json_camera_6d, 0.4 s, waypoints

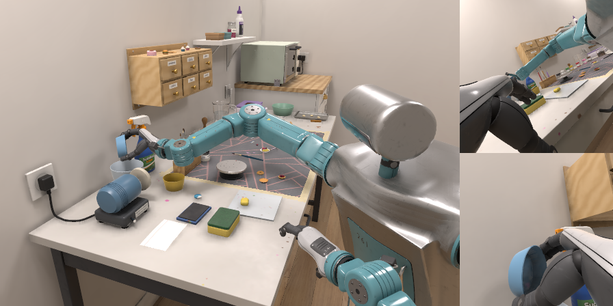R -358 -18 1106, -91 38 15, -24 -79 56, 71, tips 15 3 124, 21 90 125, 4 89 125. L 170 230 763, -12 48 87, 57 75 -34, 96, tips 15 12 123, 21 -105 124, 4 -106 125. Camera 1293, 0 -93 -37
{"right": {"position": [-0.358, -0.018, 1.106], "rotation": [-0.326, -0.477, -0.816, -0.239, -0.794, 0.560], "gripper": 0.071, "thumb": [0.015, 0.003, 0.124], "index": [0.021, 0.090, 0.125], "middle": [0.004, 0.089, 0.125]}, "left": {"position": [0.170, 0.230, 0.763], "rotation": [0.815, -0.455, 0.359, 0.568, 0.752, -0.335], "gripper": 0.096, "thumb": [0.015, 0.012, 0.123], "index": [0.021, -0.105, 0.124], "middle": [0.004, -0.106, 0.125]}}

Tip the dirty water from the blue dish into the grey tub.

{"right": {"position": [-0.365, -0.003, 1.108], "rotation": [-0.382, -0.301, -0.874, -0.492, -0.734, 0.467], "gripper": 0.056, "thumb": [0.015, 0.009, 0.125], "index": [0.021, 0.086, 0.126], "middle": [0.004, 0.088, 0.125]}, "left": {"position": [0.170, 0.230, 0.763], "rotation": [0.815, -0.455, 0.359, 0.568, 0.752, -0.335], "gripper": 0.096, "thumb": [0.015, 0.012, 0.123], "index": [0.021, -0.106, 0.125], "middle": [0.004, -0.106, 0.126]}}
